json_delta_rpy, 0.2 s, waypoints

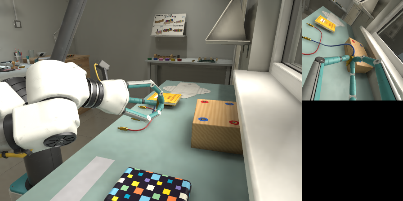R 614 -149 151, 47 82 -34, 88 -44 17, 5, tips 0 -17 198, 4 2 199, -4 2 199. Base. Camera 738 -668 340, -26 91 -32, 96 27 0

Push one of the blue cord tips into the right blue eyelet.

{"arm": {"position": {"x": 1.9, "y": 1.8, "z": 1.5}, "rotation": {"roll": 0.1, "pitch": 0.0, "yaw": -0.1}, "grip": 0.07, "thumb": {"thumb_x": 0.0, "thumb_y": 12.8, "thumb_z": -4.2}, "index": {"index_x": -18.7, "index_y": -10.3, "index_z": -8.9}, "middle": {"middle_x": 18.6, "middle_y": -10.2, "middle_z": -8.8}}, "base": {"forward": -0.1, "left": 0.0, "turn_left": 0.0}}
